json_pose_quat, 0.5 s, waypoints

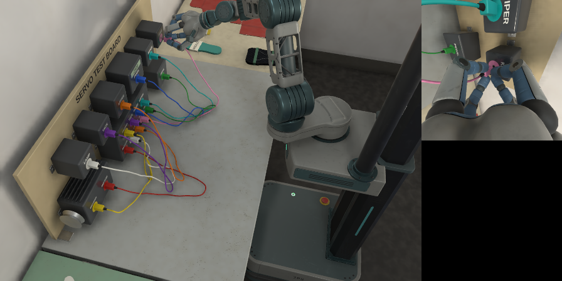R 669 -195 1051, 84 -3 -54, 35 -72 59, 13, tips 0 -22 155, 10 0 150, 0 10 150, -18 0 154. Base. Camera 223 992 1932, 15 -63 -76, -97 -24 1
{"arm": {"position": [0.669, -0.195, 1.051], "rotation": [0.191, 0.817, 0.320, 0.441], "gripper": 0.013, "thumb": [0.000, -0.022, 0.155], "index": [0.010, 0.000, 0.150], "middle": [0.000, 0.010, 0.150], "ring": [-0.018, 0.000, 0.154]}, "base": [0.000, 0.000, 0.000]}

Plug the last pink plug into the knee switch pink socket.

{"arm": {"position": [0.681, -0.196, 1.053], "rotation": [0.195, 0.817, 0.317, 0.440], "gripper": 0.000, "thumb": [0.001, -0.006, 0.147], "index": [-0.001, 0.000, 0.143], "middle": [0.000, -0.001, 0.143], "ring": [0.000, -0.005, 0.144]}}
